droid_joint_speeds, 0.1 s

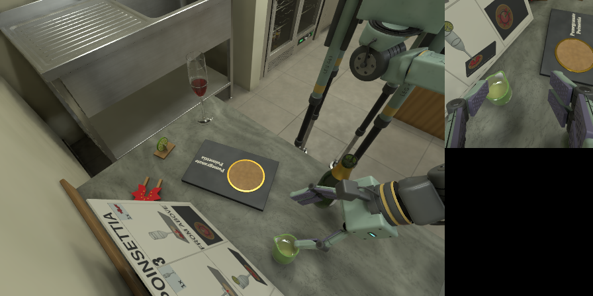R joints -64 105 84 93 48 62 42, 796 -10 979, 25 -62 -74, -92 -38 1, 81. Torso joints 607. Base. Camera 1008 -44 1434, -49 -35 -80, -53 85 -4

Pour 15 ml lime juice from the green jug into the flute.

[-0.07, 0.00, 0.15, 0.03, 0.16, -0.29, -0.21, 0.33, 0.001, 0.000, 0.000, 0.00]
